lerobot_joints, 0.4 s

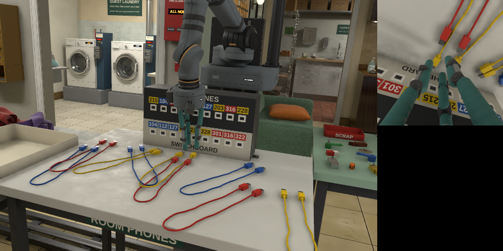R joints -25 44 46 124 -14 23 100, 439 -27 52, -18 1 -98, 88 -44 -16, 30. Torso joints 853. Base. Camera 1434 292 396, -92 -30 -26, -32 94 5
{"j1.pos": -25.3, "j2.pos": 43.8, "j3.pos": 45.7, "j4.pos": 124.2, "j5.pos": -13.7, "j6.pos": 23.4, "j7.pos": 99.5, "grip.pos": 23, "t1.pos": 853.3, "forward.pos": 0.0, "left.pos": 0.0, "turn_left.pos": 0.0}

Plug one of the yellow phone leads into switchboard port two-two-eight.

{"j1.pos": -26.1, "j2.pos": 44.7, "j3.pos": 49.8, "j4.pos": 122.9, "j5.pos": -13.4, "j6.pos": 20.1, "j7.pos": 102.8, "grip.pos": 23, "t1.pos": 853.3, "forward.pos": 0.0, "left.pos": -0.3, "turn_left.pos": 0.0}
